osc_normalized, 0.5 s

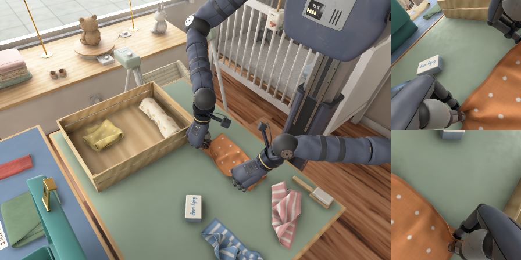R 385 -133 824, -53 1 -85, 85 3 -53, 0, tips 12 41 125, 16 52 126, 7 45 63, -10 43 56, -22 42 51. L 414 58 827, -10 -7 -99, -91 40 7, 0, tips 16 -40 126, 16 -53 126, 6 -45 63, -11 -43 56, -22 -42 51. Base. Camera 872 328 1604, -46 -51 -72, -76 65 3

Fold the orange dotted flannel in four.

[-0.114, 0.004, 0.161, -0.003, -0.171, -0.001, 1.00, 0.000, 0.000, 0.000, 0.000, 0.000, 0.000, 0.000, 0.000, 0.000, 0.000, 0.000, 0.000, 0.000, 0.000, 0.000, -0.203, 0.045, 0.164, -0.033, 0.052, 0.111, 1.00, 0.000, 0.000, 0.000, 0.000, 0.000, 0.000, 0.000, 0.000, 0.000, 0.000, 0.000, 0.000, 0.000, 0.000, 0.000, 0.000, 0.000, 0.000]
